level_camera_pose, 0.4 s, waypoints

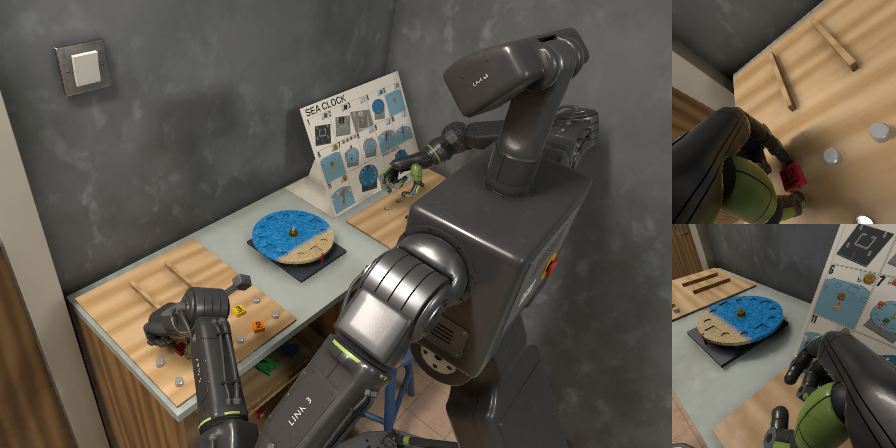R 226 768 1134, -23 77 -60, -96 -9 26, 13, tips 17 27 107, 17 67 108, 6 43 74, -10 40 66, -21 39 60. L -223 841 673, 0 100 1, 79 1 -61, 20, tips 15 -22 125, 15 -71 126, 7 -44 74, -10 -40 66, -22 -39 59. Base. Camera 864, 6 61 79, 100 -9 0
R557692533477577440404491526013t500500500i500500500m500500500r500500500l500500500 L444710418500600501579501439020t500500500i500500500m500500500r500500500l500500500 B500500500

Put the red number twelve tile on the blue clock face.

R556692533477576440404492526014i501500500m499500500 L444711418501600500578500438019i500499500
